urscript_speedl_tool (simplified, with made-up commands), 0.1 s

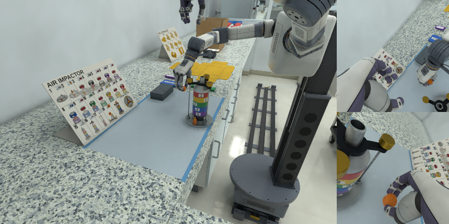R 76 421 1003, -1 100 0, -71 0 -70, 22, tips 15 29 124, 24 65 125, 6 66 125, -10 41 57, -21 41 52. L 97 91 905, 0 100 0, 74 0 -67, 40, tips 15 -19 124, 24 -74 125, 6 -74 125, -10 -40 66, -21 -39 60. Base. Camera 567, 0 49 87, 100 0 0

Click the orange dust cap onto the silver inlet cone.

right: speedl(in_tool([0.123, -0.045, -0.186, -0.03, -0.02, -0.09]), a=5)
right: rq_move(236)
right: set_thumb([0.000, 0.000, 0.000])
right: set_index([0.000, 0.000, 0.000])
right: set_middle([0.000, 0.000, 0.000])
right: set_ring([0.000, 0.000, 0.000])
right: set_little([0.000, 0.000, 0.000])
left: speedl(in_tool([0.000, 0.000, 0.000, 0.00, 0.00, 0.00]), a=5)
left: rq_move(148)
left: set_thumb([0.000, 0.000, 0.000])
left: set_index([0.000, 0.000, 0.000])
left: set_middle([0.000, 0.000, 0.000])
left: set_ring([0.000, 0.000, 0.000])
left: set_little([0.000, 0.000, 0.000])
set_base([0.000, 0.000, 0.00])
